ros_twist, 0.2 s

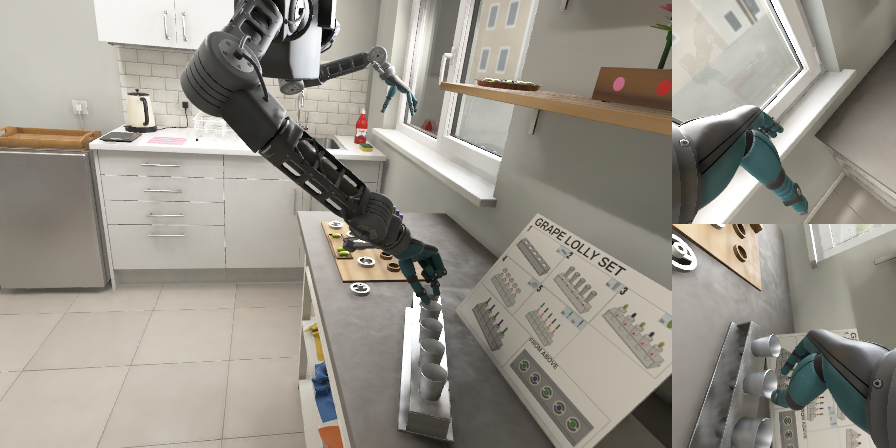R 446 -432 119, 51 -28 -82, 49 87 1, 16, tips 15 25 125, 15 69 125, 7 44 73, -10 40 65. L 323 499 383, 0 0 -100, -100 0 0, 96, tips 15 12 123, 21 -106 124, 4 -106 125, -13 -107 122. Base. Camera 334 -1195 553, -12 92 -37, 98 16 8

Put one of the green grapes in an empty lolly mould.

right_twist: {linear: {x: -0.034, y: 0.055, z: 0.049}, angular: {x: 0.10, y: 0.20, z: 0.13}}
right_gripper: {position: 0.016}
right_thumb: {thumb_x: 0.000, thumb_y: 0.000, thumb_z: 0.000}
right_index: {index_x: -0.001, index_y: -0.011, index_z: 0.000}
right_middle: {middle_x: 0.000, middle_y: 0.000, middle_z: 0.000}
right_ring: {ring_x: 0.000, ring_y: 0.000, ring_z: 0.000}
left_twist: {linear: {x: 0.000, y: 0.000, z: 0.000}, angular: {x: 0.00, y: 0.00, z: 0.00}}
left_gripper: {position: 0.096}
left_thumb: {thumb_x: 0.000, thumb_y: 0.000, thumb_z: 0.000}
left_index: {index_x: 0.000, index_y: 0.000, index_z: 0.000}
left_middle: {middle_x: 0.000, middle_y: 0.000, middle_z: 0.000}
left_ring: {ring_x: 0.000, ring_y: 0.000, ring_z: 0.000}
cmd_vel: {linear: {x: 0.000, y: 0.000}, angular: {z: 0.00}}
